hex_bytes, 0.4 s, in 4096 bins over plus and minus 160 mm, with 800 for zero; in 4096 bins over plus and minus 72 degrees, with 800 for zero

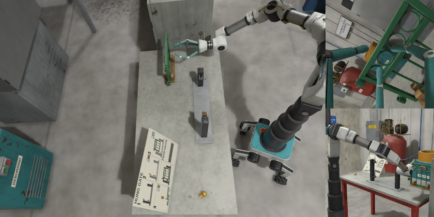R -76 1306 1035, -100 2 -2, 2 100 -1, 54, tips 0 -33 200, 29 17 199, -29 17 199. Base. Camera 1554, -11 90 42, 99 13 0

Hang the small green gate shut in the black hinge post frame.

80081B8378128037FBB09800800800800800800800800800800800800
